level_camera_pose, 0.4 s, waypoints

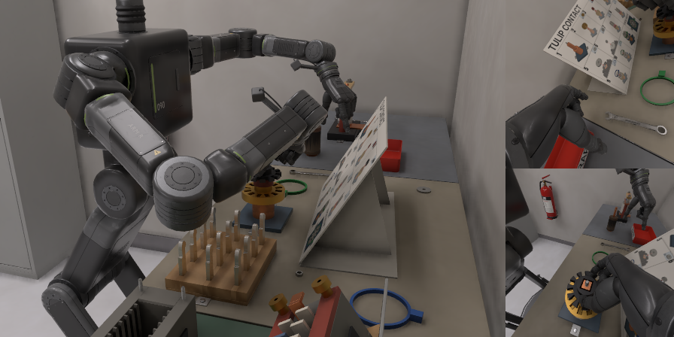R 22 393 1044, -49 86 15, 31 1 95, 24, tips 14 20 125, 15 73 126, 6 45 62, -10 42 56, -22 42 51. L 236 379 1345, -1 100 0, -49 0 87, 68, tips 15 10 123, 15 -103 125, 6 -44 74, -10 -40 66, -21 -39 59. Base. Camera 1430, 0 36 93, 100 1 0
R506598511451586515531501595024t500500500i500500500m500500500r500500500l500500500 L559595586499600500451500587068t500500500i500500500m500500500r500500500l500500500 B500500500

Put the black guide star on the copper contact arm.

R506596511451586515531501595026t500499500i500501499l501500500 L583600586500600500421500561039t500476487i499513500
